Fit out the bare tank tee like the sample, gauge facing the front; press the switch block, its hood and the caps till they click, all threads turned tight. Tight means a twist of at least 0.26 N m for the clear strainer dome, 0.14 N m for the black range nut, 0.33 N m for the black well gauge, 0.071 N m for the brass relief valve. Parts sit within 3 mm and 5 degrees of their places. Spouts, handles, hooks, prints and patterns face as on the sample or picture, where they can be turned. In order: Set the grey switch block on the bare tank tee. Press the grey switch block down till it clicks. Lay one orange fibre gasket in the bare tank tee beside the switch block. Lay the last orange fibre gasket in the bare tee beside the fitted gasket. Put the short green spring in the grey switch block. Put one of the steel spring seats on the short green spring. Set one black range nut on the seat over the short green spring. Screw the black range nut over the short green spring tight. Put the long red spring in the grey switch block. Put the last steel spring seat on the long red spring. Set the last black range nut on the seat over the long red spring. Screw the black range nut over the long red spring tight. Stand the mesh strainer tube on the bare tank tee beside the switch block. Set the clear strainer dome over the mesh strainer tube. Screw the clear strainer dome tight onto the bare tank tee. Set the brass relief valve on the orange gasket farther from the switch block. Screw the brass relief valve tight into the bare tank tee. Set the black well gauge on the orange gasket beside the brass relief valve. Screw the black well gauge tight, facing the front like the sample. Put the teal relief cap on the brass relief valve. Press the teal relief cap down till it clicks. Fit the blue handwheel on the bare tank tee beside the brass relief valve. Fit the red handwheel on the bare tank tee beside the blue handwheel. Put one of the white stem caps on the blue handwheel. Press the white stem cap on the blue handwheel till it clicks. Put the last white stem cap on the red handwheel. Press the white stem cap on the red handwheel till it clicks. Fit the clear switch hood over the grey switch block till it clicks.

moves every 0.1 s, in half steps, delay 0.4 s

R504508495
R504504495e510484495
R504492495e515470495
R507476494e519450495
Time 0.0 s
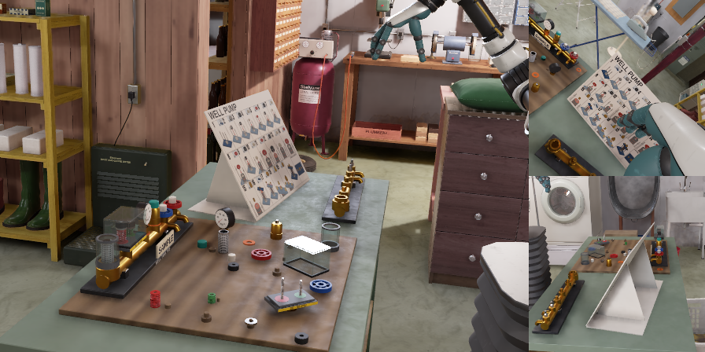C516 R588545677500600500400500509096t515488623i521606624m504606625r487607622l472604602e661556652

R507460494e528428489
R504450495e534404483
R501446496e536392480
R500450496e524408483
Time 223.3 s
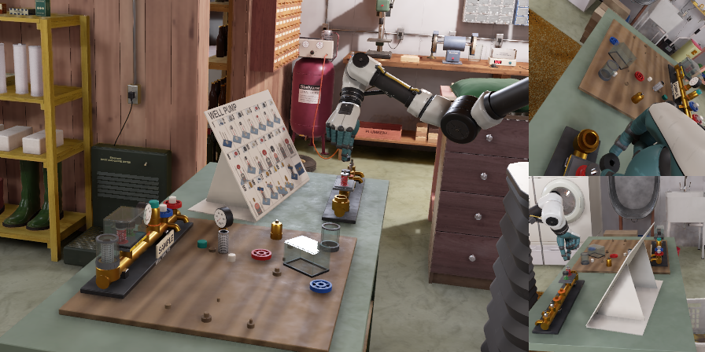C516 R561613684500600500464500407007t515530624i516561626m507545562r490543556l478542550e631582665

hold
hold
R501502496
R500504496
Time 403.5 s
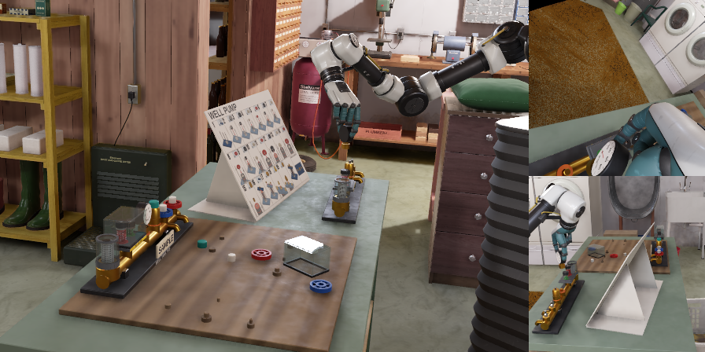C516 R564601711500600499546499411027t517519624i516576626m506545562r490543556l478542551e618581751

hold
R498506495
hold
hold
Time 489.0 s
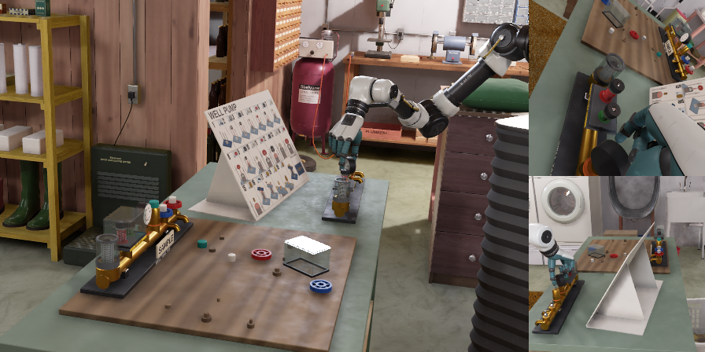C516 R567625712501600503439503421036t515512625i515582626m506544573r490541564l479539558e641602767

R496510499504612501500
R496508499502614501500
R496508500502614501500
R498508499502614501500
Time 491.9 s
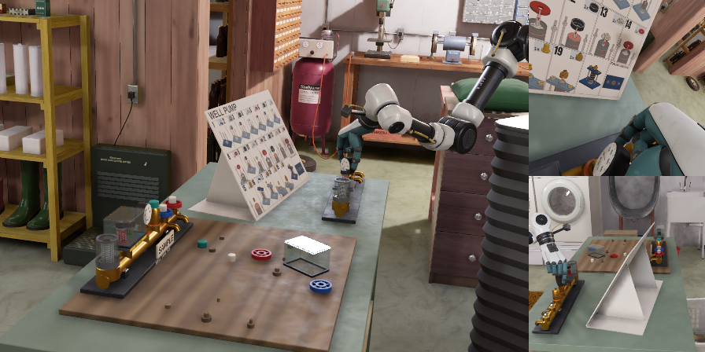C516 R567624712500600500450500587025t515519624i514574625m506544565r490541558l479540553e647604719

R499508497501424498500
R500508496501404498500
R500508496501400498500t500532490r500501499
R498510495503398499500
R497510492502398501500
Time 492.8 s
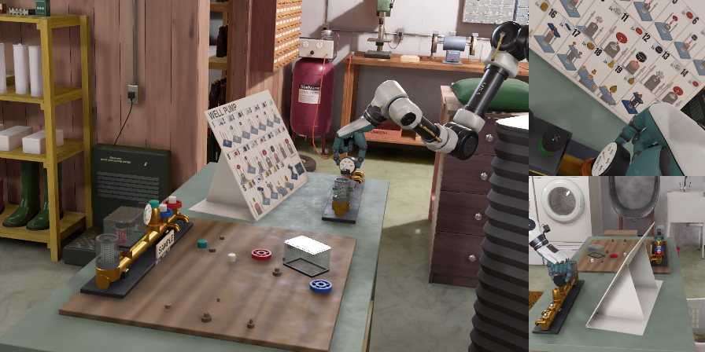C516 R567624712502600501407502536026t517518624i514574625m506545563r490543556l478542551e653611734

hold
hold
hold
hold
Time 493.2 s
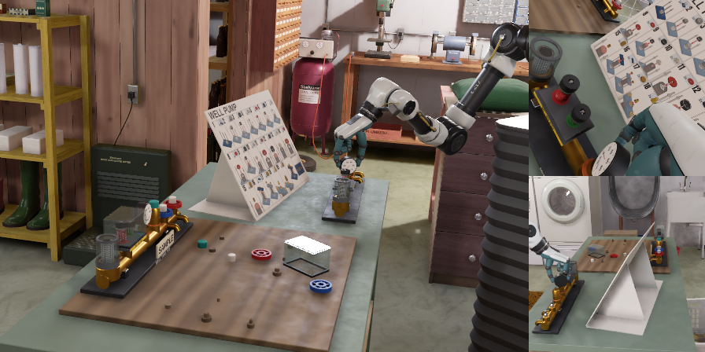C516 R567624712501600502405502469026t516518624i514574625m506545563r490543556l478542550e649610752

R495508496
R495506496
R496504494
hold
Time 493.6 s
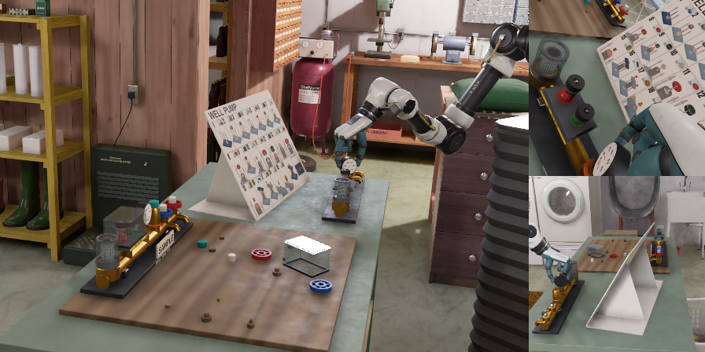C516 R567624712501600502406502466026t515519624i514574625m506545563r490543556l478542550e649610753

hold
R496504494
R496500494
R496498494
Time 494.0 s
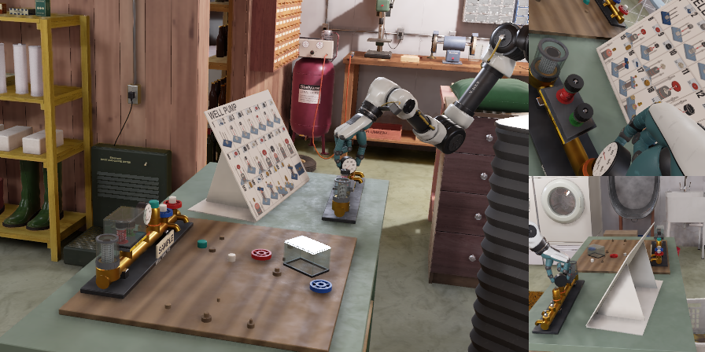C516 R567624712501600502406502467026t515519624i514575625m506545563r490543556l478542550e649610753

R495500492
R495504492
hold
hold
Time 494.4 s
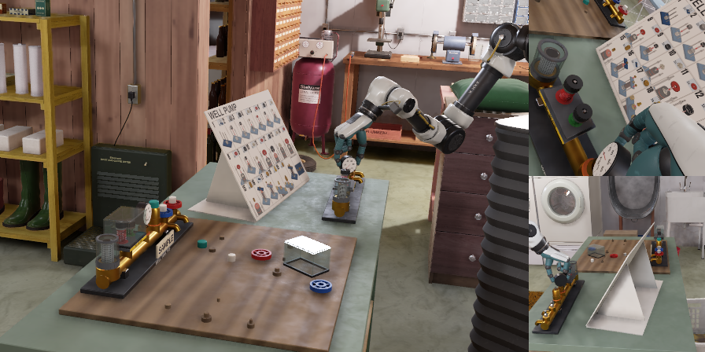C516 R567623712501600502406502467026t514519624i514574625m506545563r490543556l478542550e649610753

hold
hold
R497504492
hold
hold
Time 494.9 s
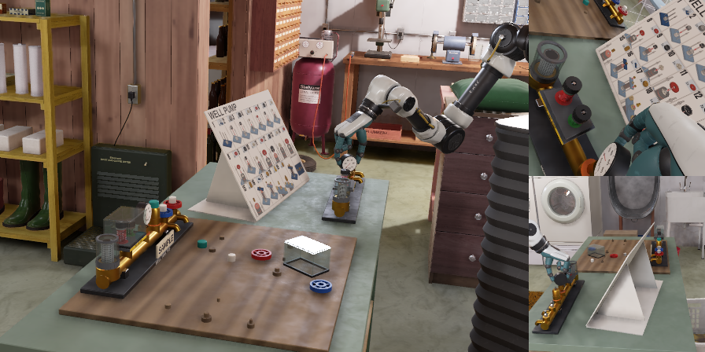C516 R567623712501600502406502467026t513519624i514574625m506545563r490543556l478542550e648610753

hold
R494506493502490501500
R494506493502478501500
R494506493500470500500
R495508492500464500500
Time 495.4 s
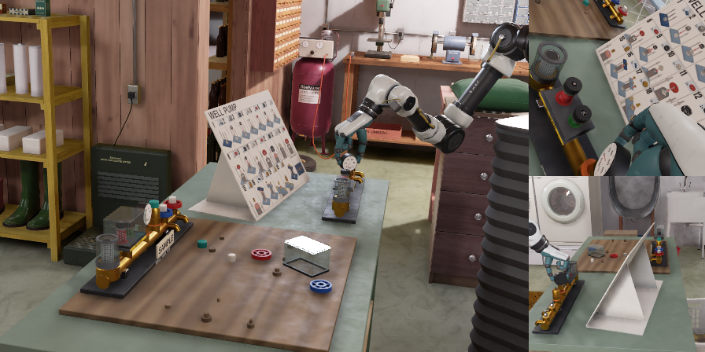C516 R567622712501600502406502467026t513519624i514574625m506545563r490543556l478542550e648610753

R495508492500460500500
R497508490500458500500
R497506490500460500500
R495508490500460500500
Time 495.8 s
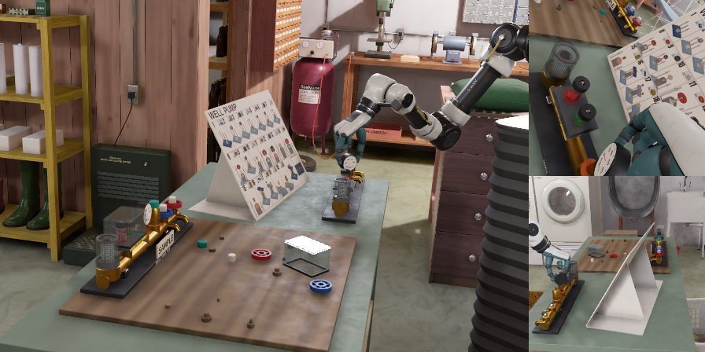C516 R567622712502600503411503455026t513519624i514574625m506545563r490543556l478542550e647608757

R495508492500460500500
R495508492500460500500
R497506490498458499500
R497508490498458499500
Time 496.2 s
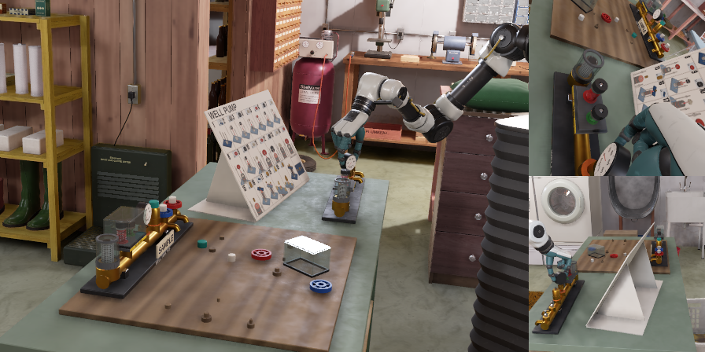C516 R567622712501600503429503429026t513519624i514574625m506545563r490543556l478542550e642604765

R497508490501458498500
R498508489501458498500
R497508490501458498500
R499506491500460500500
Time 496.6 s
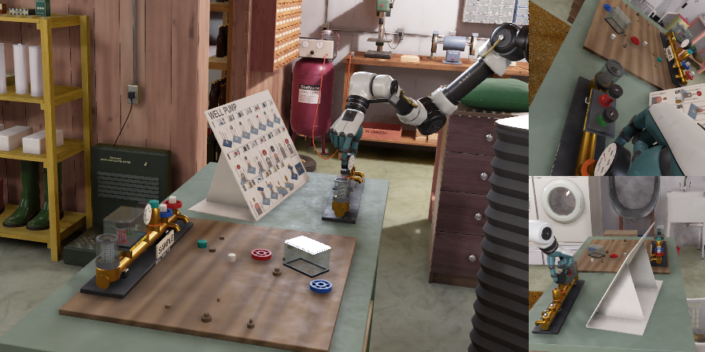C516 R567622712501600503452503412026t513519624i514574625m506545563r490543556l478542550e638599770

R500506494501460498500
R500504494501458498500
R499504491499458497500t504532491
R499504491499458497500
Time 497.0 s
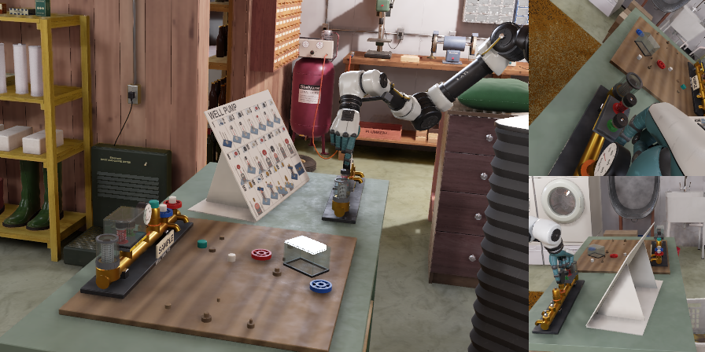C516 R567622712501600503479503402026t513519624i514574625m506545563r490543556l478542550e634595770

R500504494501458498500
R500504494501458498500
R500504494501460498500
R500504494501462498500
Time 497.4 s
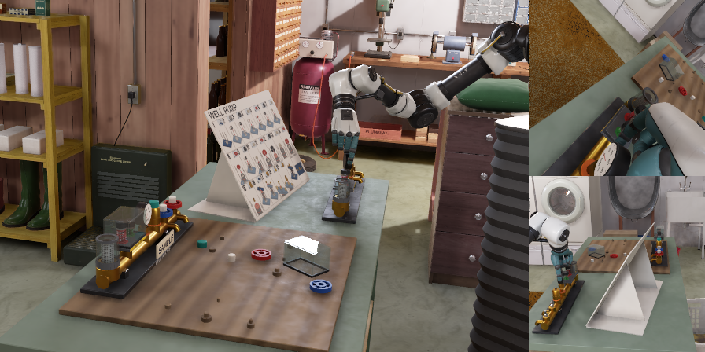C516 R567621712501600502506502400026t513519624i514574625m506545563r490543556l478542550e630593766

R500504494501466498500
R500504494501474498500
R500504494502486501500
hold
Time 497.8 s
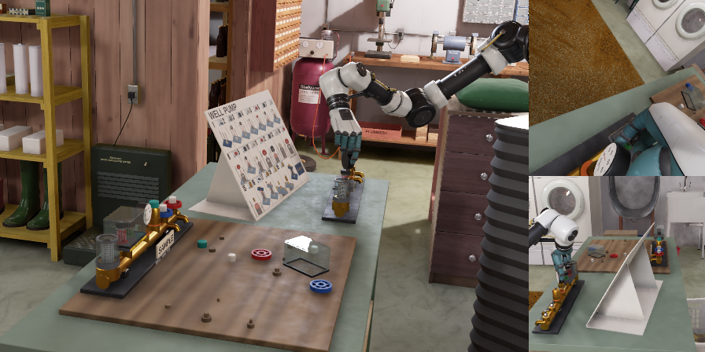C516 R567621712501600502534502406026t514518624i514574625m506545563r490543556l478542550e627591759

R500504494
hold
hold
hold
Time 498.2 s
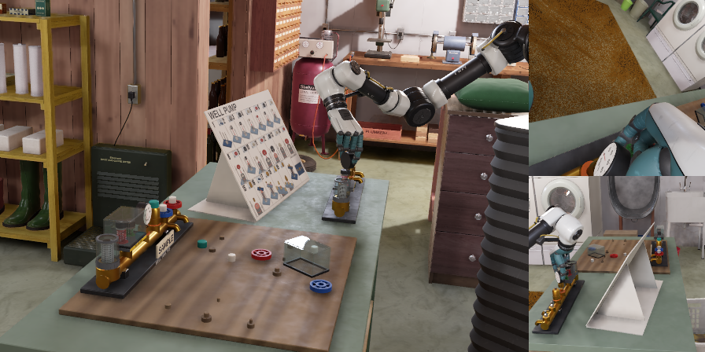C516 R567620712500600502547502412026t514518624i514574625m506545563r490543556l478542550e625589754

hold
R499508491
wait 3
R500506496501498498500
R500510496496496499500
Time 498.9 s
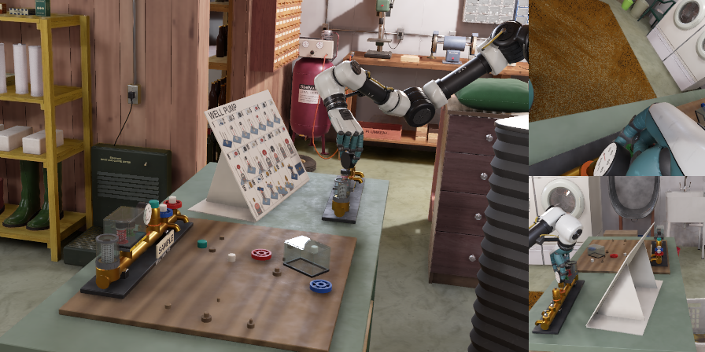C516 R567621712500600502547502412026t514518624i514574625m506545563r490543556l478542550e625590753

R500514496496494500500
R500516496
R500516494
R500518494
R500518494501500498500
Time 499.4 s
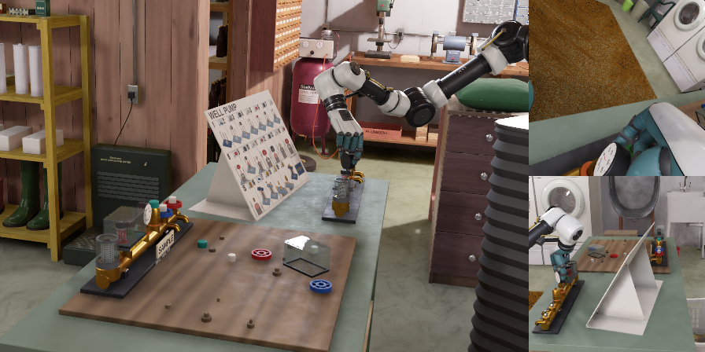C516 R567621712500600501548501412026t514518624i514574625m506545563r490543556l478542550e625590753

R500516496
R500514496
hold
hold
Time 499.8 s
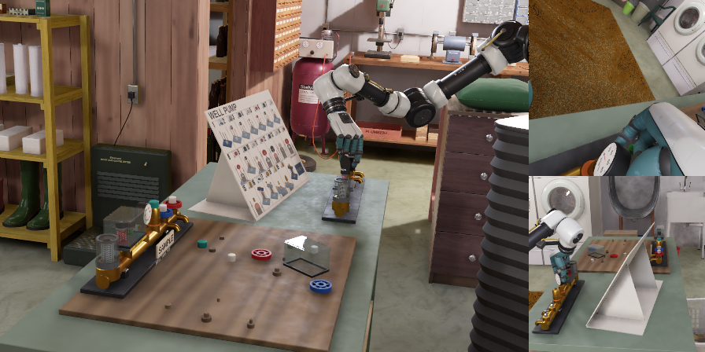C516 R567623712500600500549500413026t514518624i514574625m506545563r490543556l478542550e625590754

R500498496500500500500
hold
hold
hold
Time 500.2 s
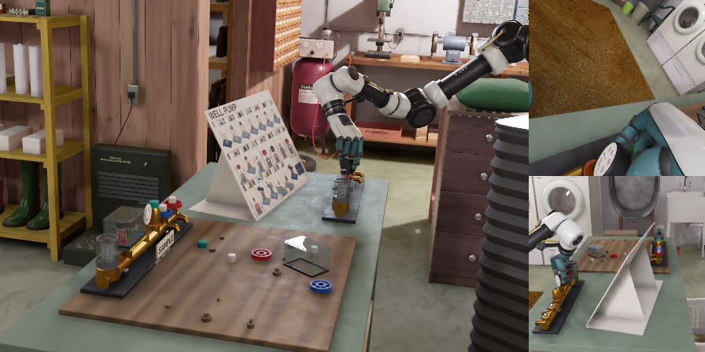C516 R567624712500600500549500413026t514519624i514574625m506545563r490543556l478542550e625590753

hold
hold
R500506494503498499500
R501508492
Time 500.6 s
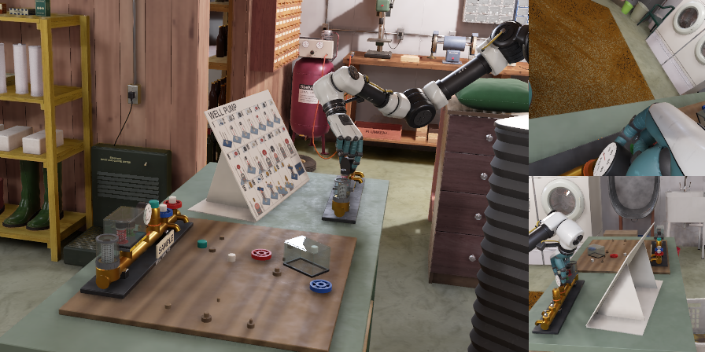C516 R567624712500600500549500413026t514519624i514575625m506545563r490543556l478542550e625590754

R501508492501498498500
R500510494
hold
hold
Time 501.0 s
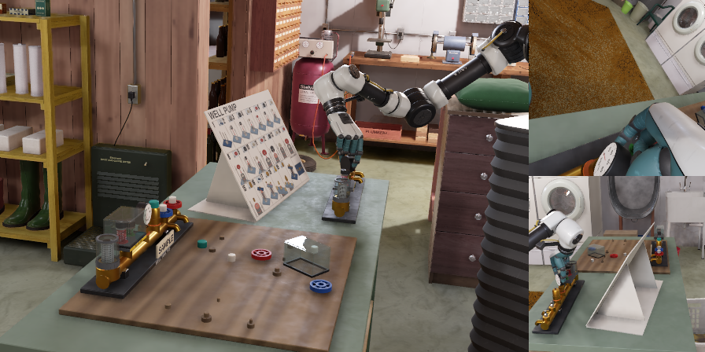C516 R567623712500600500549500413026t514519624i514575625m506545563r490543556l478542550e625590754

hold
R500508494
hold
R500508496
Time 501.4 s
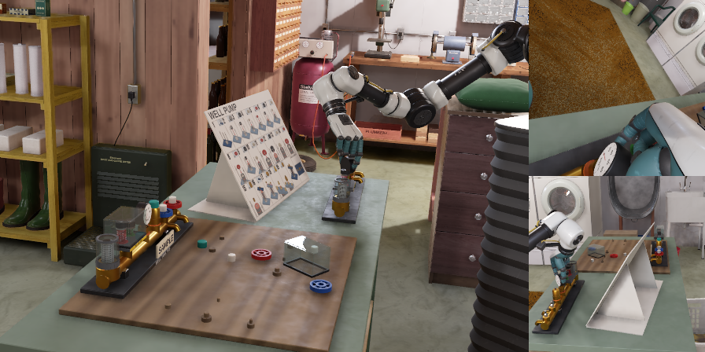C516 R567624712500600500549500413026t514519624i514575625m506545563r490543556l478542550e625590754

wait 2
R500508494502542501500
R498510493502582501500
R501512492500600500500
R501514487498598499500
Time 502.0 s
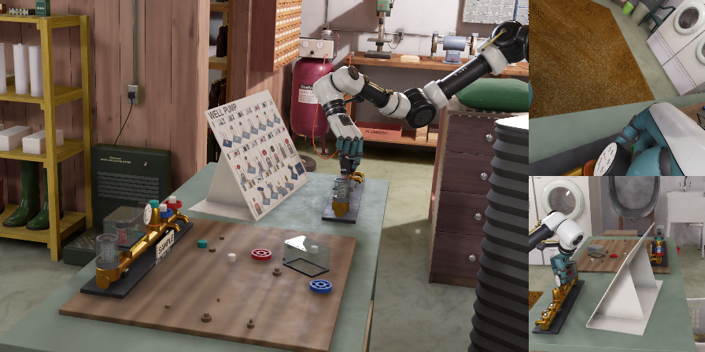C516 R567624712500600500549500413026t514519624i514575625m506545563r490543556l478542550e625590754

R499514487499598502500
R499516487499596502500
R497514486499598502500
R496514488499600502500
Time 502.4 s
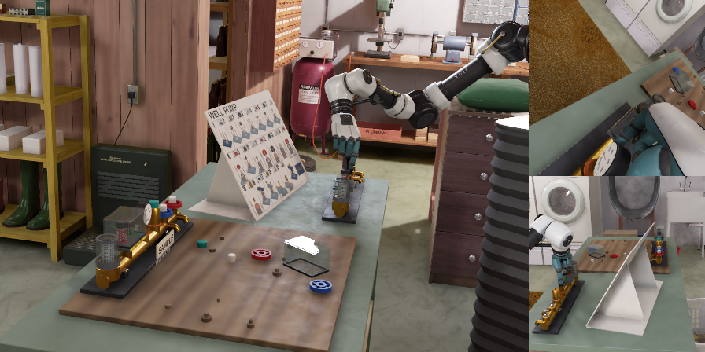C516 R567624712499600500507500400026t514519624i514575625m506545563r490543556l478542550e631593767

R496514488499604504500
R495514490500610504500
R495512492500610504500
R496512494501612503500
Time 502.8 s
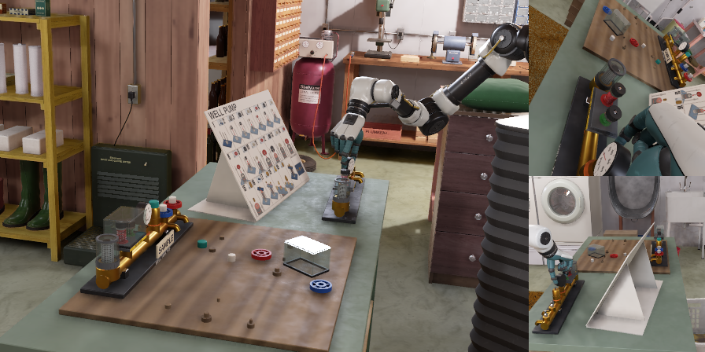C516 R567624712499600500449499414026t514519624i514575625m506545563r490543556l478542550e641601771

R497510497501612503500
R497510497501612503500t506531491
R497510497503610503500
R499510497501612503500
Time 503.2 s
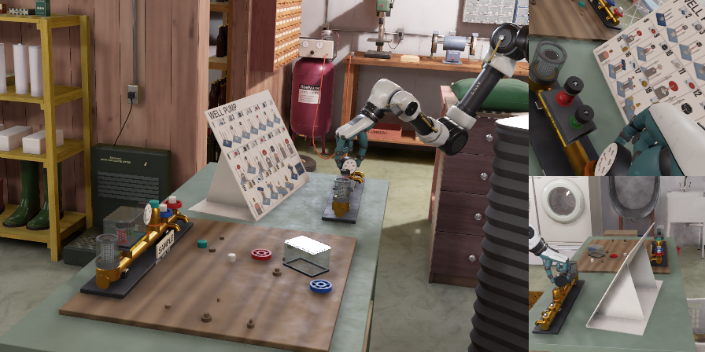C516 R567624711498600500402498478026t512519624i514575625m506545563r490543556l478542550e652612749

R499508497501588503500
R500508496502548501500
hold
R500508496502504501500
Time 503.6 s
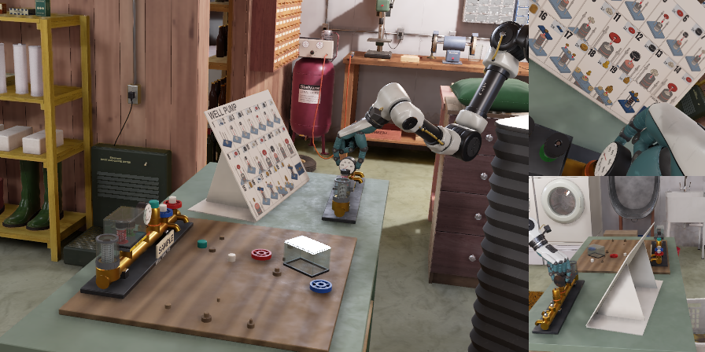C516 R567625711498600502414497551026t513519624i514575625m506545563r490543556l478542550e654610727

hold
Rt503523495i504475494
R501510496498500499500t501508499i501491499
R501510498497498497500t500499500i500501500
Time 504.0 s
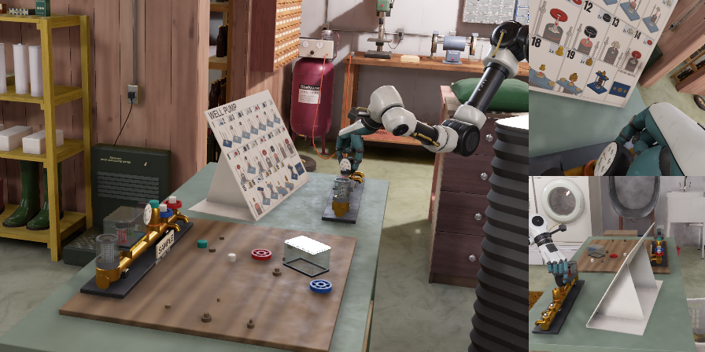C516 R567625711498600503440497580025t514519624i514575625m506545563r490543556l478542550e649606719

R501510498497492497500t500497500i500503500
R501510498499480497500t499495500i499504500
R499510497501448498500t500492500i500506500m500499505r500498504l500499503
R498508495501414498500t501495500i501504500m500498507r500499503
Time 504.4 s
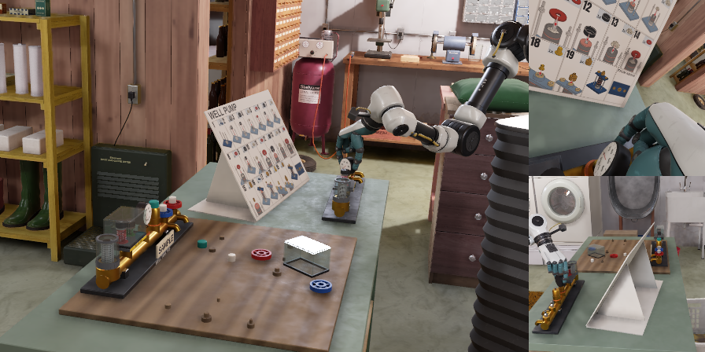C516 R567625711498600502440497580026t514519624i514576626m506545563r490543556l478542550e650606720

R498506495500396500500t501498500i501501500m500499508r500498507l501498506
R498506495500392500500m500500506r500499504l501499503
R497506492500392500500t500501500m500501504
R495508490501390498500r500500502l500500502
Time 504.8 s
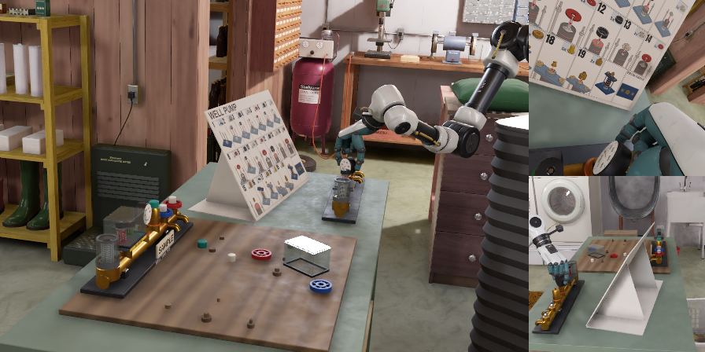C516 R567625712500600501427500569034t514514624i513581626m506544564r490542556l478541551e651608724

R496506488501390498500r500500502
R498506489499390497500m500500501r500500502
R499506491499392497500r500500502l500500502
R499506491499394497500r500500502
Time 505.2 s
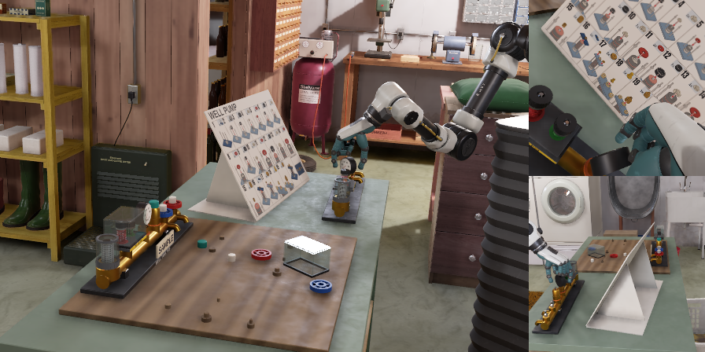C516 R567626712500600502400500502036t515512624i515582626m506543573r490540562l479540556e653613742

R497506492499396497500
R496506494500400496500l501500501
R497504497501400496500
R497504497501398498500
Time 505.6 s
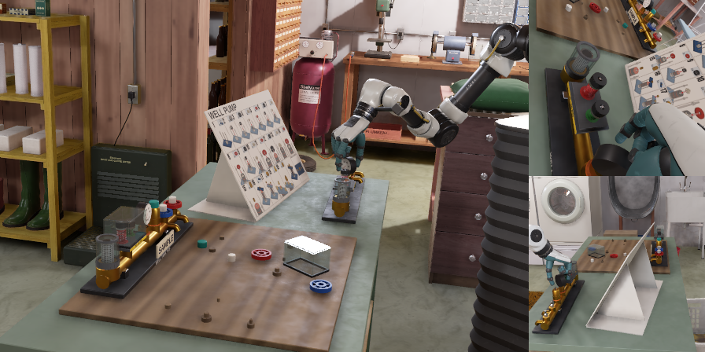C516 R567626712500600503427502432036t515512624i514582626m506544574r490540565l478539558e645605764

R498504495501394498500
R500504496501392496500
R501504492500416496500
R503504493499456497500
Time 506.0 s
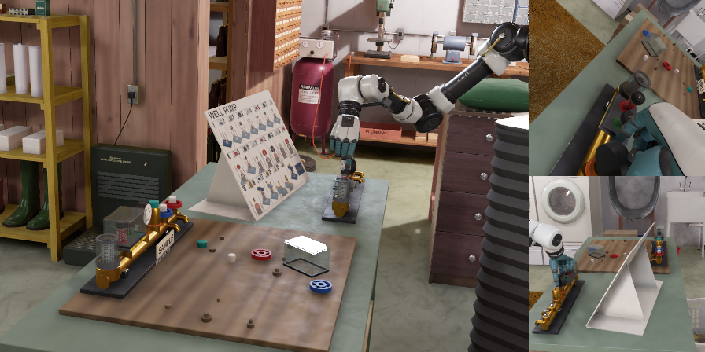C516 R567626712500600503479503402036t515512624i514582626m506544574r490540566l479539560e634596767

hold
hold
R500504496503500499500
hold
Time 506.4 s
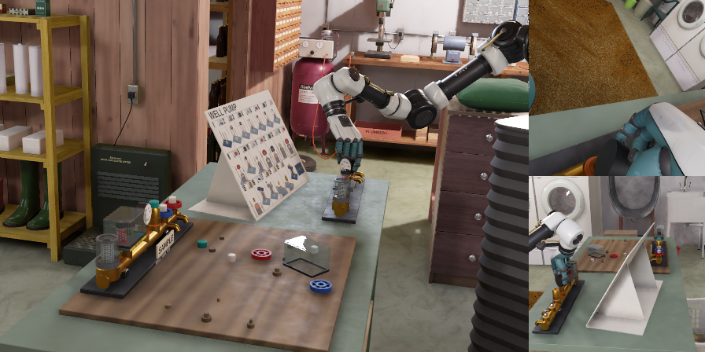C516 R567625712499600502553502415036t515512624i514582626m506544574r490540566l479539560e625590750

hold
Rt500505500i500496500
R498504493
Ri500495500
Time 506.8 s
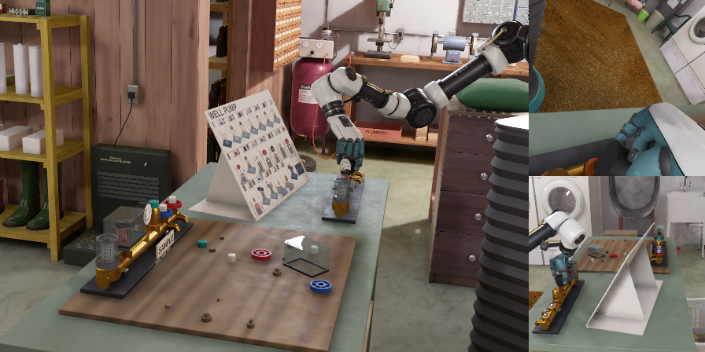C516 R567625712499600502558502418036t515512624i514582626m506544574r490540566l479539560e624590749

Rt500504500i500495500
Ri500494500
R500506494502508501500t500504500i501494499
R500506494502544501500t501516497i502483496m500500498r500500498l500500498
